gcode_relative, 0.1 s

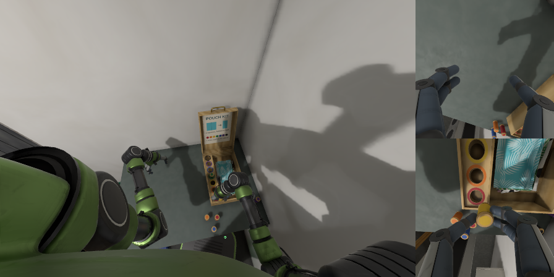R 316 -15 142, -1 0 -100, 52 -85 0, 20, tips 0 -20 145, 12 17 146, -12 17 146. L 406 406 167, 0 0 -100, 73 -68 0, 89, tips 0 53 146, 12 -53 147, -12 -52 147. Base. Camera 103 17 1016, 56 12 -82, 22 -98 0

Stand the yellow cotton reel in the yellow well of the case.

T1 G91 G1 X13.6 Y8.7 Z0.9 A-0.2 B0.0 C-0.7 S5.5
T2 G91 G1 X0.0 Y0.0 Z0.0 A0.0 B0.0 C0.0 S89.4
